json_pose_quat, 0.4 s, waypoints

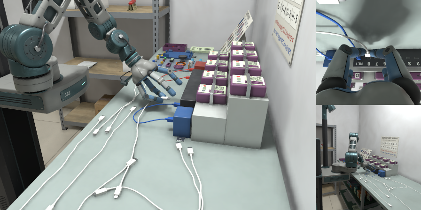R 494 127 856, 68 -1 -73, 52 70 48, 83, tips 0 -23 157, 18 0 156, 0 79 159, -87 0 158. Base. Camera 743 -795 1276, -26 86 -44, 96 28 -1
{"arm": {"position": [0.494, 0.127, 0.856], "rotation": [0.339, 0.361, 0.858, 0.138], "gripper": 0.083, "thumb": [0.000, -0.023, 0.157], "index": [0.018, 0.000, 0.156], "middle": [0.000, 0.079, 0.159], "ring": [-0.087, 0.000, 0.158]}, "base": [0.000, 0.000, 0.000]}

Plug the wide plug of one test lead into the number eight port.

{"arm": {"position": [0.500, 0.128, 0.855], "rotation": [0.342, 0.357, 0.859, 0.130], "gripper": 0.071, "thumb": [0.000, -0.014, 0.153], "index": [0.006, -0.001, 0.150], "middle": [0.000, 0.083, 0.158], "ring": [-0.087, 0.000, 0.157]}}
